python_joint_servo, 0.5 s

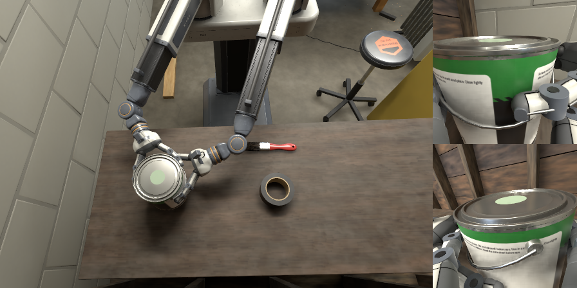R joints 28 71 127 93 -57 -13, 721 -301 144, 87 48 -13, 47 -88 -9, 126, tips 0 -64 148, 12 89 138, -12 90 138. L joints -21 72 238 96 -47 -20, 729 -281 122, 36 -92 -13, -93 -36 -5, 126, tips 0 67 148, 12 -88 139, -12 -85 141. Torso joints 648. Camera 975 -96 885, -42 -3 -91, 2 100 -5
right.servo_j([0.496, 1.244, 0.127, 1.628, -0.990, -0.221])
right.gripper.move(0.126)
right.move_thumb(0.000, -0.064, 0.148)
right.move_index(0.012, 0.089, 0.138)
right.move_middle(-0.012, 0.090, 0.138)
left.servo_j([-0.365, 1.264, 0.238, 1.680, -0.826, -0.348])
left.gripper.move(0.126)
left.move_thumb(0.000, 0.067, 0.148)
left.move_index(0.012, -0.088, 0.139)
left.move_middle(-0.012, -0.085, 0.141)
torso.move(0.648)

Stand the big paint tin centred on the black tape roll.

right.servo_j([0.364, 1.284, 0.111, 1.617, -0.978, -0.190])
right.gripper.move(0.122)
right.move_thumb(0.000, -0.042, 0.152)
right.move_index(0.012, 0.051, 0.152)
right.move_middle(-0.012, 0.050, 0.152)
left.servo_j([-0.290, 1.290, 0.196, 1.659, -0.847, -0.351])
left.gripper.move(0.121)
left.move_thumb(0.000, 0.043, 0.152)
left.move_index(0.012, -0.049, 0.152)
left.move_middle(-0.012, -0.049, 0.153)
torso.move(0.649)
